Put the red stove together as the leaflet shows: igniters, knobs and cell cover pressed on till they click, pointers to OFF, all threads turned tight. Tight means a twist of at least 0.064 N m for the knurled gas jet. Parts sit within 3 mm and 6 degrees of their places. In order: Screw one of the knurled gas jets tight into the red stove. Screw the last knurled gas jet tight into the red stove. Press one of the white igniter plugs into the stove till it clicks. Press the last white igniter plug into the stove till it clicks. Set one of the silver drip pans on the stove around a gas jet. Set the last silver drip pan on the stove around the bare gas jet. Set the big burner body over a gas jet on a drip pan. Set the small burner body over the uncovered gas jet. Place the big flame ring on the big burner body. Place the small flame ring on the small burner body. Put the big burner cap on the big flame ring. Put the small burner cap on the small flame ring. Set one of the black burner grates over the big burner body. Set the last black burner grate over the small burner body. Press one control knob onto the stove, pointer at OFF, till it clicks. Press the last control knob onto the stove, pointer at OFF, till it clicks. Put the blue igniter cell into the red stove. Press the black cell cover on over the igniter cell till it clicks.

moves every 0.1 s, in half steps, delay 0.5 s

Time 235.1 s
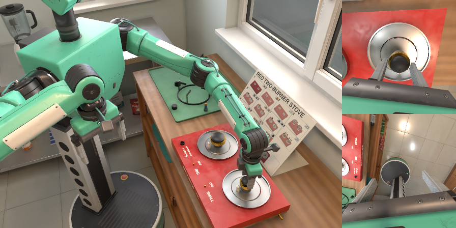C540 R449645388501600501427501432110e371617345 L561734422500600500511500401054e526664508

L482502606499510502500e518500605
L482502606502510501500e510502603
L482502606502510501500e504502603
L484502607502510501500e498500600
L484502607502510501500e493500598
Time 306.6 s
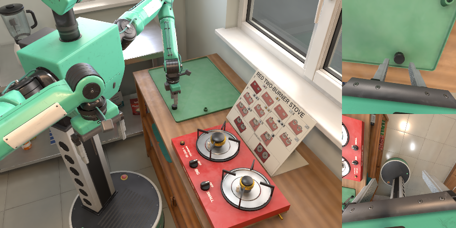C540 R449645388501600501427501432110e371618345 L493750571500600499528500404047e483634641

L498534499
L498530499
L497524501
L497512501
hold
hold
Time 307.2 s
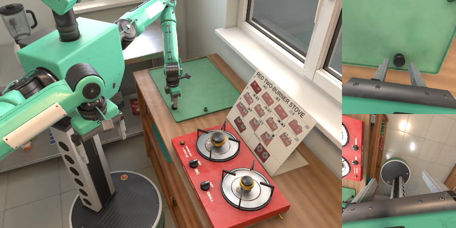C540 R449645388501600501427501432110e371618345 L493757571499600500527500404047e486638640

L499498502500500500460
L497498501500500500460
L498498499501500498460
L498500499501500498490
L497490501500500500490
L497476501500500500490
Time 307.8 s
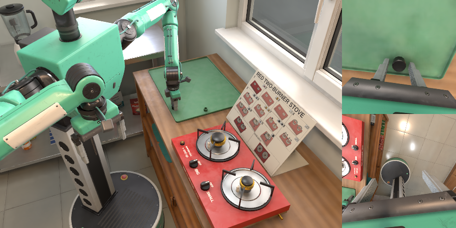C540 R449645389501600501427501432110e371618345 L492761571499600500527500404047e489642638

L498466499
L498466499
L497474501
hold
hold
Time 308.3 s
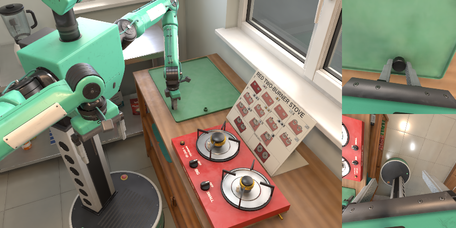C540 R449645388501600501427501432110e371618345 L492760571500600501527501404031e489641639

hold
hold
hold
hold
hold
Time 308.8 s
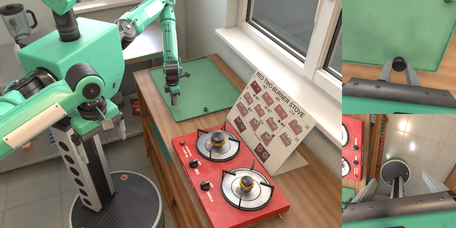C540 R449645388501600501427501432110e371618345 L492753571500600501527501404031e485637640

L498476499
L500452491
L509438467e487494509
L516436441498500499500
L521450420
L523472407
L523482401
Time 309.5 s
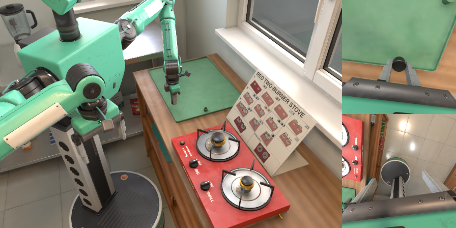C540 R449645389501600501427501432110e371618345 L492750571500600501528501404031e484636641

L522482400
L514482401
L510482401
L509482399e580548407
L507482398500502500500
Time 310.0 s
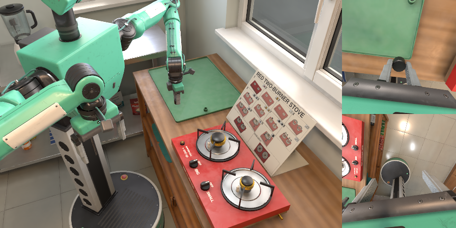C540 R449645388501600501427501432110e371618345 L498737551500600500528500404031e491642637

L503482398
L500484399
L497482400
L494484403498500499500e543522392
L491500410e532522400
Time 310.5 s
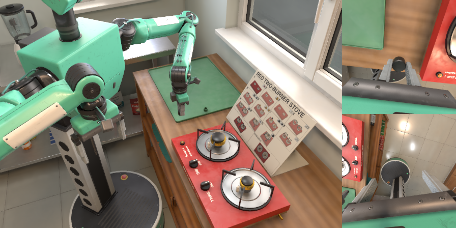C540 R449645389501600501427501432110e371618345 L502733522500600500528500404031e514658616

L491516423e519526414
L493530457
L497534488
L499522502
hold
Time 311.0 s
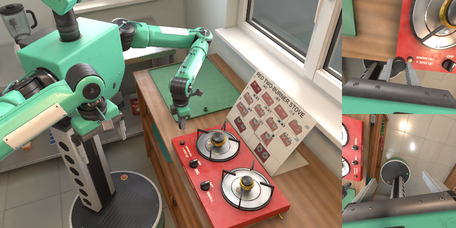C540 R449645388501600501427501432110e371618345 L502729494500600500527500404031e529668586

hold
hold
L501518503
L502536501
L501536503
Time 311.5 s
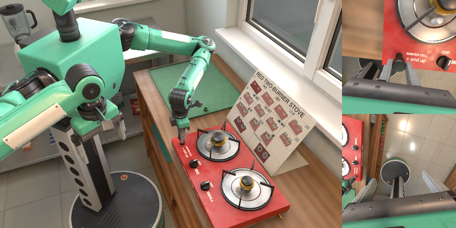C540 R449645388501600501427501432110e371618345 L501736486500600500527500404031e531674574

L499528502
L498524504
L497518503
L497510503
hold
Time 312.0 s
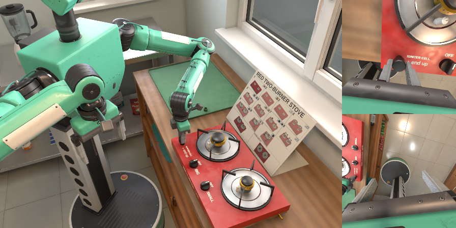C540 R449645388501600501427501432110e371618345 L501741486500600500527500404031e530675574

hold
L499502502
L499496502
L499494502
hold
hold
